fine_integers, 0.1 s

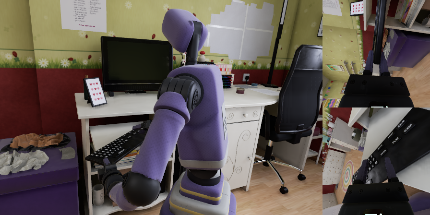R 351 -152 687, 92 -9 -39, -34 -71 -62, 40. L 366 85 626, 74 -68 0, 0 0 -100, 13. Camera -72 680 1062, 34 -90 -27, -93 -36 6
35056,-15212,68657,-21624,9626,-14883,3994,36614,8468,62623,-7633,17356,-17304,1299

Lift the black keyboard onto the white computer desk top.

33314,-11408,67386,-18578,10815,-14574,3994,37155,10682,62728,-7744,17243,-17216,0
